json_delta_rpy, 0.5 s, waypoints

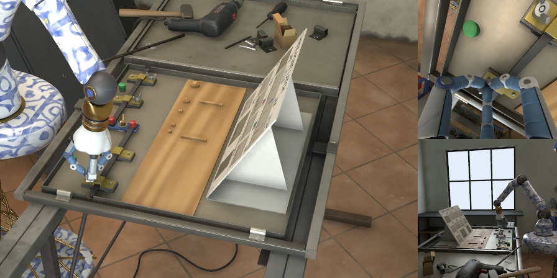R 411 -194 933, -19 -8 -98, 98 -1 -19, 8, tips 0 -14 133, 10 7 132, -9 5 131. Base. Camera 1014 -1362 2024, -20 77 -61, 97 26 1

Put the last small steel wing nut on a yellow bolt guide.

{"arm": {"position": {"x": 1.4, "y": 0.2, "z": -4.4}, "grip": 0.00, "thumb": {"thumb_x": 0.0, "thumb_y": 10.1, "thumb_z": -6.9}, "index": {"index_x": -6.1, "index_y": -9.9, "index_z": -6.1}, "middle": {"middle_x": 6.9, "middle_y": -5.0, "middle_z": -5.9}}, "base": {"forward": 0.2, "left": 0.1, "turn_left": 0.0}}
